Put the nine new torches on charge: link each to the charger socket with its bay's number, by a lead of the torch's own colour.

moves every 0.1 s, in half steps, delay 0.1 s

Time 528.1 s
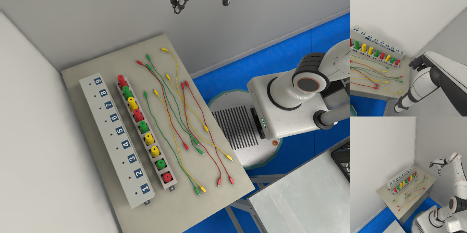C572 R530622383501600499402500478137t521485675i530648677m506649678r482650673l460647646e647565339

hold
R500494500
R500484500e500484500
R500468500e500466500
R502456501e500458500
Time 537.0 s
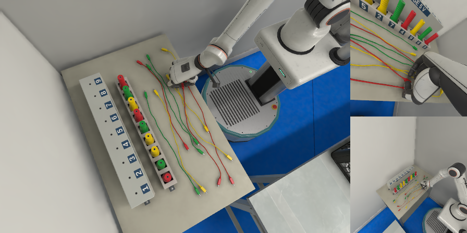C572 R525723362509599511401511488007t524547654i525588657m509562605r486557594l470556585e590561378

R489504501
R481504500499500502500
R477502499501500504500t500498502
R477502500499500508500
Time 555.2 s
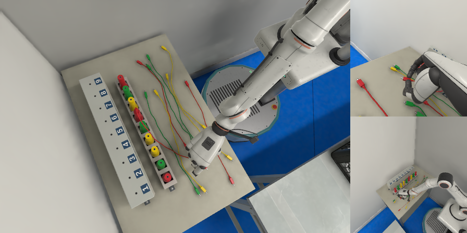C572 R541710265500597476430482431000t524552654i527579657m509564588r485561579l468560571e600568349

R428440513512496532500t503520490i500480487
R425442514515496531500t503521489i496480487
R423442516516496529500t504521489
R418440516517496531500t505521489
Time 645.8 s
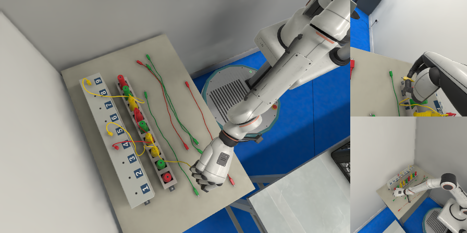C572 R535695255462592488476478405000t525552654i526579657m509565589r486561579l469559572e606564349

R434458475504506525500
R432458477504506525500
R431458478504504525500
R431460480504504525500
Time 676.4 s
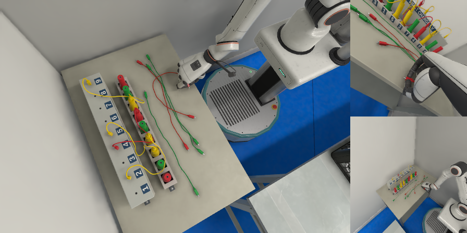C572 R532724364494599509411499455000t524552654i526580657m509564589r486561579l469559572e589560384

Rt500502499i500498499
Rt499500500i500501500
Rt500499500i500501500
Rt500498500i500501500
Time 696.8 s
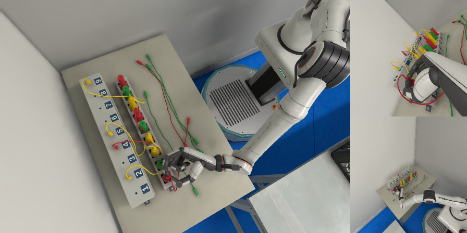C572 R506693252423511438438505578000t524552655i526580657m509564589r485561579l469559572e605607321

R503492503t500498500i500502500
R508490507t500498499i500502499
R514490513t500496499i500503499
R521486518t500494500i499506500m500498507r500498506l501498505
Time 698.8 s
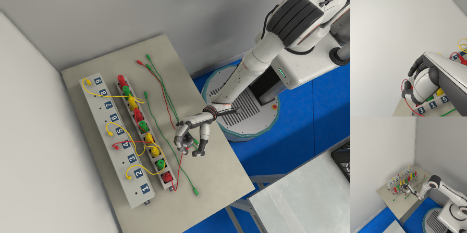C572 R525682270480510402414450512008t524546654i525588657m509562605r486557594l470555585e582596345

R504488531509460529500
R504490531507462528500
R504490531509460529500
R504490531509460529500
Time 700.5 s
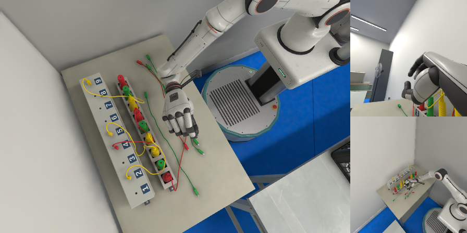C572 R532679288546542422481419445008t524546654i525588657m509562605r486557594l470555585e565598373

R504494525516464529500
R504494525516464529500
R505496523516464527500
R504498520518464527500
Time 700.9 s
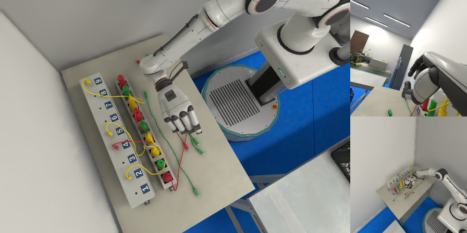C572 R533679295554561442514425435008t524546654i525588657m509562605r486557594l470555585e565599374

R504500518518464527500
R505502516518464527500
R503506516518464527500
R501510515519464525500
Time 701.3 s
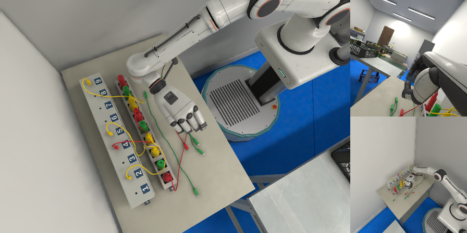C572 R534680299553576463543438434008t524546654i525588657m509562605r486557594l470555585e566599371

R501514515517464525500
R502516513519462525500
R501520511519462524500
R499528508519462524500
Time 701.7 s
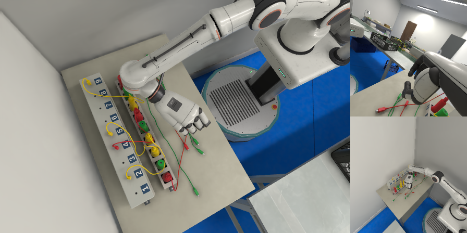C572 R533685304542590492573461445008t524546654i525588657m509562605r486557594l470555585e567603364

R498538506519462524500
R499544504520460522500
R499556502522460522500
R499566502520462522500
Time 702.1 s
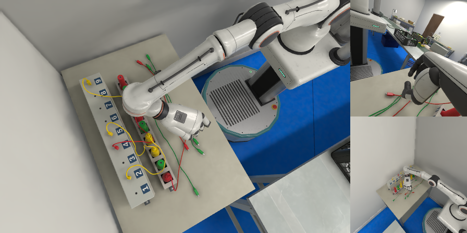C572 R532693306528595512590478462008t524546654i525588657m509562605r486557594l470555585e569613355

R501570498519466517500
R503568499516472514500
R505556498511480512500
R504536499506488508500
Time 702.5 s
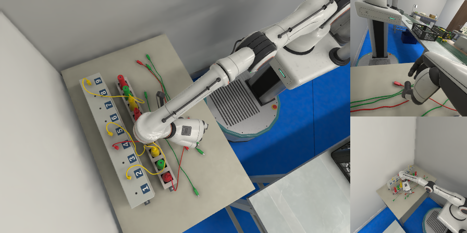C572 R530709307509594532599496486008t524546654i525588657m509562605r486557594l470555585e573630347

R502516501
R502504501499498502500
hold
hold
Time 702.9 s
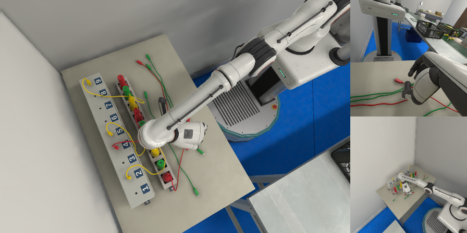C572 R530713307505594534599498490008t524546654i525588657m509562605r486557594l470555585e575634345

hold
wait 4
R505502516
R507508530
R506518538498500499500
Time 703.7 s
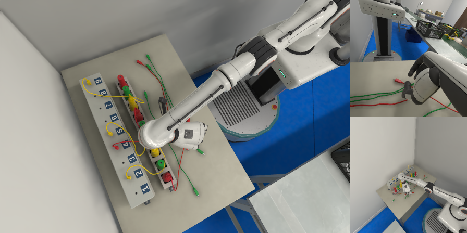C572 R531713308505594534599499490008t524546654i525588657m509562605r486557594l470555585e574630345

R506530538
R504536527
R503532510
R501528503
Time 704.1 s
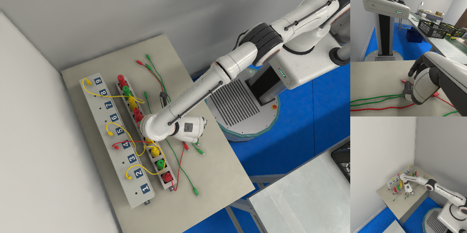C572 R532720315505594534599498490008t524546654i525588657m509562605r486557594l470555585e573622347

R499520502
R501512503
hold
hold
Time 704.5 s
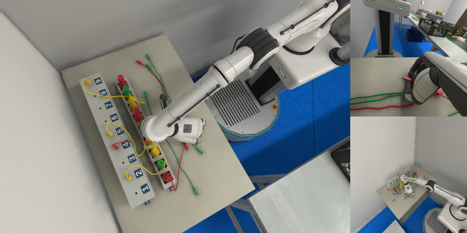C572 R532725315505594534599498490008t524546654i525588657m509562605r486557594l470555585e573627347

hold
R502500501501498498500
Ri500499500
hold
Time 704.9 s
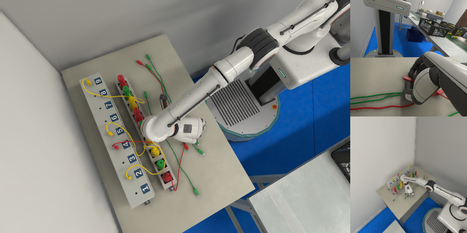C572 R532725315506594534600498491008t524546654i525588657m509562605r486557594l470555585e573628347

hold
R503500503499502502500t499499501
hold
R501502503
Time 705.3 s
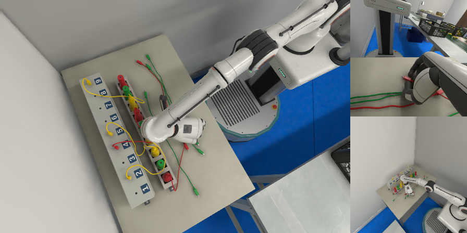C572 R532725315505594534600498491007t525546654i525588657m509562605r486557594l470555585e573627347

hold
hold
Rt499501501i500497500
Rt500504500i501495500
hold
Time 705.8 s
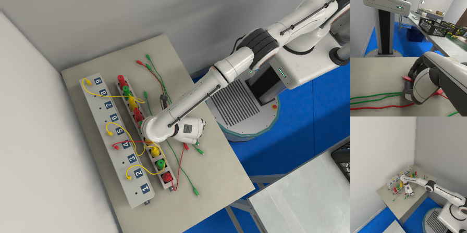C572 R532725315505594534599498490007t525546654i525588657m509562605r486557594l470555585e573627347

Ri500495500
Rt499502500i500495500
Ri500495500
Rt500501499i501497498
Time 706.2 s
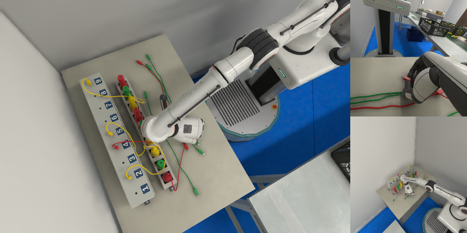C572 R532725315505594534599498490000t525550654i526581657m509562605r486557594l470555585e573627347

Rt501510495i502490494m500500497r500500497l500501497
Rt502518491i503483489m500499495r500500496l501500496
Rt502519491i503482490r500500496l501501496
Rm500500495r500500496l501501496
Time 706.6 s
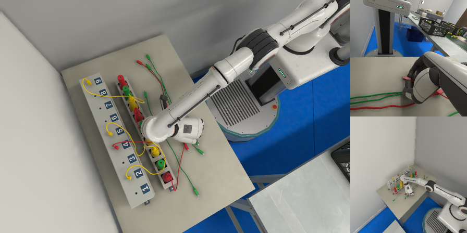C572 R532725315505594534599498490000t525551653i526579655m509562602r486557591l470556582e573627347

R503500503t502520490i503481488m500500495r500500496l501501496
R503502503t502515493i499485491m500500496r500501496
Rm500500496r500501496l500501497
Rt503517492i502483489m500500496r500501496l500501497
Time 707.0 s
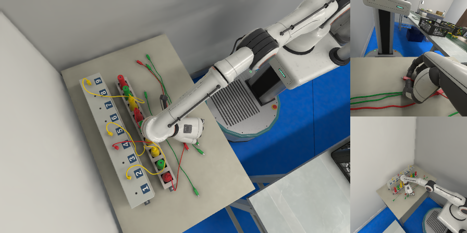C572 R532725315505594534600498490000t525552653i530579656m509561597r486557586l470557578e573627347

Rt503519490i504481488m500500496r499501496l500501497
Rm500501496l500501497
R502496505498502499500r499502498
R502484505494506500500m500502498r500502498l500501499
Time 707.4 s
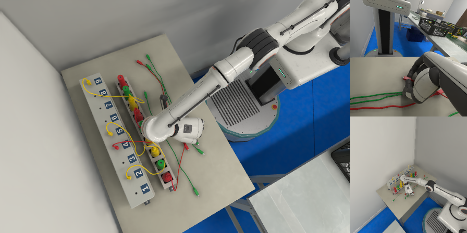C572 R532725315505594534599498490000t525552653i526579656m509561592r486558582l470558574e573627347

R499464504487512502500t503517492i503482489m500502498l500501499
R495444502479518505500t503513494i502486491r500502498
R489428496471522509500t503515493i502484490
R483418488466526514500t504519491i504481488
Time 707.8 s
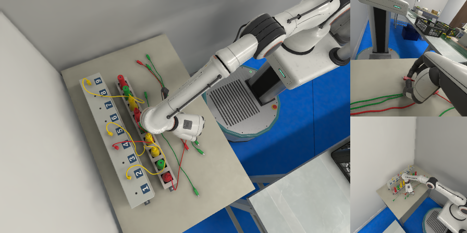C572 R532721315506596527599498484000t524553653i527579656m509564589r486560580l469559572e572612350

R477416481464528517500
R472416478464528519500m500500501
R469416473464526519500
R468416470463528521500
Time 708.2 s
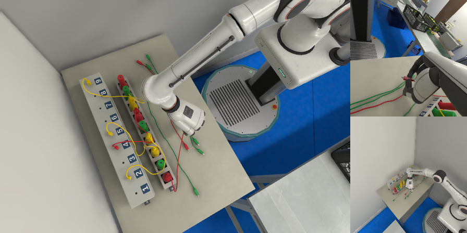C572 R526702309495600499593504462000t524553653i526579656m509564588r486561579l469560572e576587360

R469420466463528521500
R467420466464528524500
R468424464466528524500
R469422462464530524500
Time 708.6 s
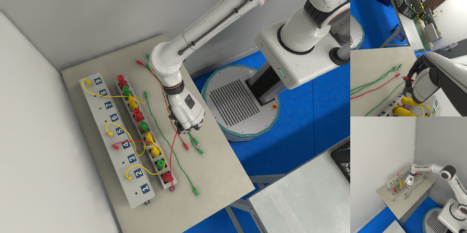C572 R519687301479595479583506445000t524553653i526579656m509564589r486561579l469560572e585569369

R471424461464530524500
R474428459466530524500
R477430456468530525500
R481436457471530524500
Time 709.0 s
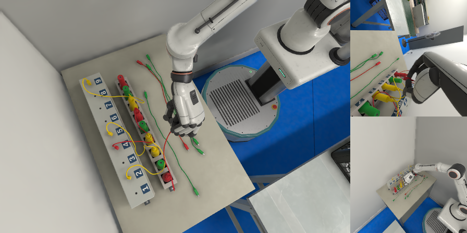C572 R509668290454580463565502424000t524553653i526579656m509564589r486561579l469560572e595558374

R488458473481522517500
hold
R501496498497500503500t505518491i504482488
Rt504514494i503485491m500500499
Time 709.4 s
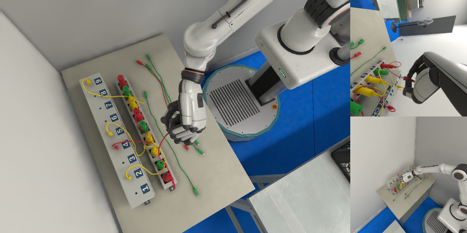C572 R506658284439569462552499414000t524553653i526579656m509564589r486561579l469560572e601553375

R502498501t504509496i502489494m500501497r499502498l500501499
Rt503506498i501492496m500501498r499501499
hold
Rm500499501l501499501
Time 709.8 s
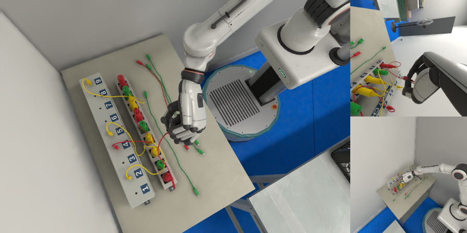C572 R506658284438568461552498415000t526552653i526579656m509565587r485562578l468560571e601554375

hold
R502500501
Rt501510496i502490495m500500501r500500501
hold
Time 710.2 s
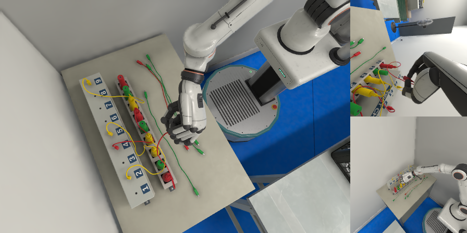C572 R506659284438568461552498415000t526551654i526579656m509564588r485562578l468560572e601554375

hold
R488492485491512508500
R472488469482524515500
R464498469484526516500t502511496i502489495
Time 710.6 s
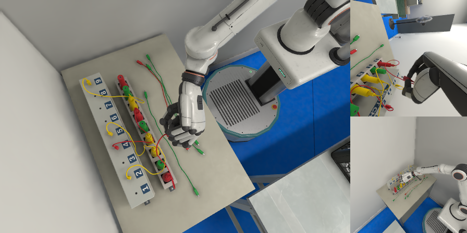C572 R504658283436566461549497413000t526552654i526579656m509564588r485562579l468560572e601554375

R457508472488526517500t502513494i503487493
R452516475490524518500t502516493i503485492
R451522477492524516500t502518492i503483490
R448524478495524515500t503520490i503481488
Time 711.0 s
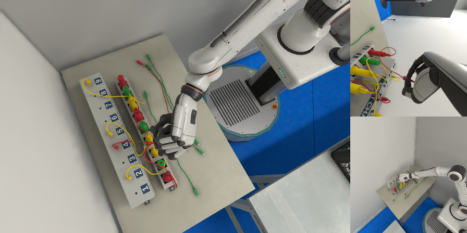C572 R492660275421553470531493405000t526552654i527579656m509564588r485562579l468560572e599557369

R448524480497524516500t503522489i504479487
R448524480497524516500
R451524481497524516500
R453522482499524515500
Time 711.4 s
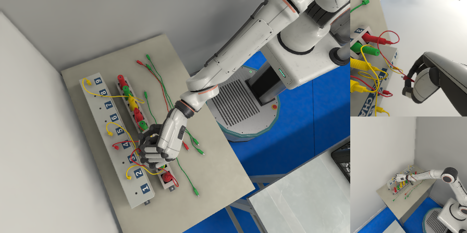C572 R480665271412545484514493401000t526552654i526579657m509564588r485562579l468560572e594565361

R457520483502526513500
R463518483501526511500
R467518485501526509500
R471518486504524508500
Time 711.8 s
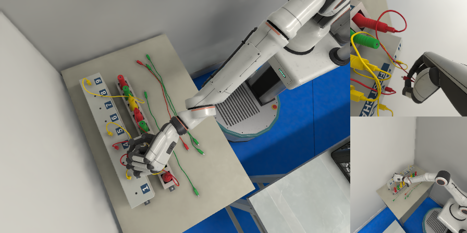C572 R471670268408538502495494400000t526552654i526579657m509564588r485562579l468560572e590574353

R477518488504524506500
R483516488503526503500t502523488i505477486
R489516490503526503500
R494516494504522501500
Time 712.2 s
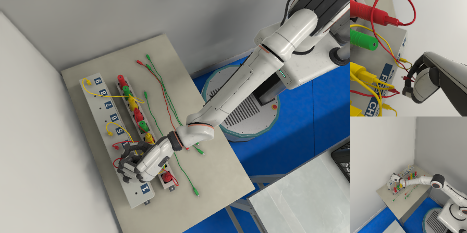C572 R465674266409535520477496403000t525553654i526579657m509564588r485562579l468560572e589584345

R497516497504518499500
R501512498504514499500
R503508499503510499500t503521489i504479487
R504504501i505478487
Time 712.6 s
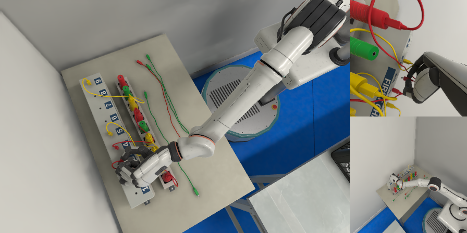C572 R465678266412535533465500406000t524553654i526579657m509564588r485562579l468560572e589591339

Rt504523488i505477485
R501500503502500501500
hold
hold
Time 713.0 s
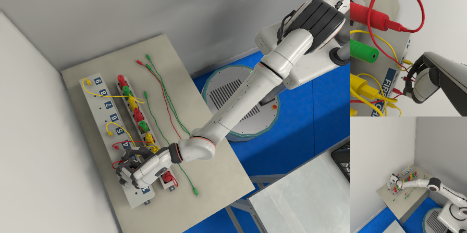C572 R465678266413535534464500407000t524553654i526579657m509564588r485562579l468560572e590592338

R501500504
R501500504499500502500
R501502504494500504500
R501506504487500506500
R499508504485500507500
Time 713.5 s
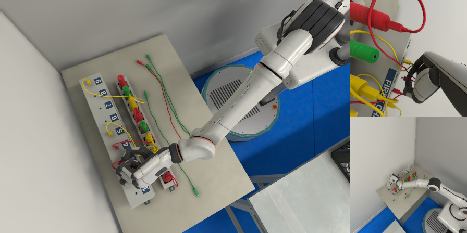C572 R465679266412535533464498407000t524553654i526579657m509564588r485562579l468560572e590592338

R499508504487500508500
R501508503492500504500
R501508503497500501500
R503508503
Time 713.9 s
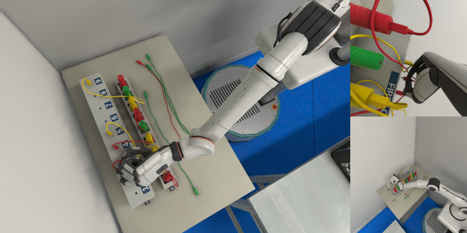C572 R465681266411535530464487408000t524553654i526579657m509564588r485562579l468560572e589594338

R503508503
R501508503
R497508503
R499510504499500502500
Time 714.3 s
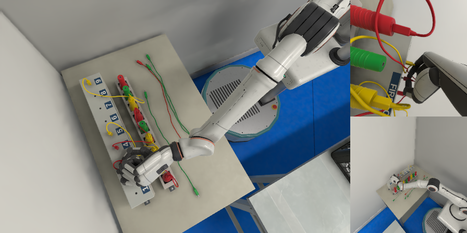C572 R465682266411535530464486408000t523553654i526579657m509564588r485562579l468560572e588595338

R501512504
R502514505499500502500
R502516507
R502518507500500500500
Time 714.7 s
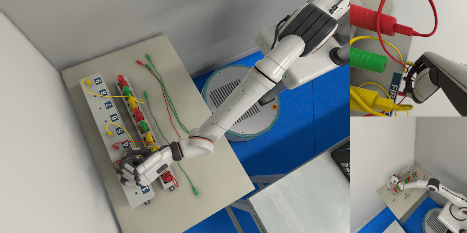C572 R465682266411534529464484408000t523553654i526579657m509564588r485562579l468560572e588596338

R502520507
R502520507
R501522509500502500500
R501524509
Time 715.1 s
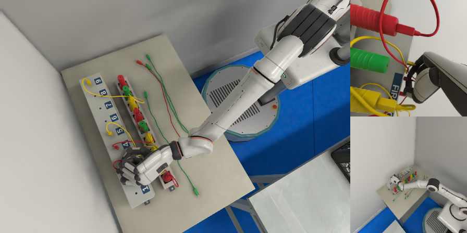C572 R464683266410534528465482408000t523553654i526579657m509564588r485562579l468560572e588596338

R501524509502500501500
R501524509
hold
hold
